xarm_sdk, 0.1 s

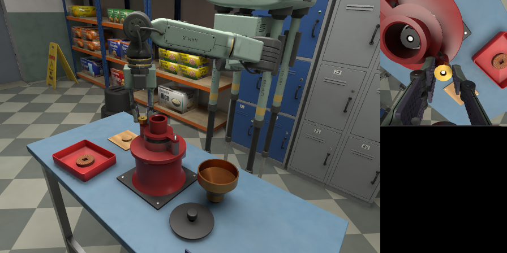R 759 31 200, 0 0 -100, 74 -67 0, 26. Camera 1177 531 512, -70 -54 -47, -63 78 5
arm.set_servo_cartesian([758.9, 30.9, 199.6, -179.9, 0.0, 47.7])
arm.set_gripper_position(182)

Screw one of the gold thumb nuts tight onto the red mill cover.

arm.set_servo_cartesian([758.8, 31.1, 198.7, -179.9, 0.0, 17.0])
arm.set_gripper_position(0)
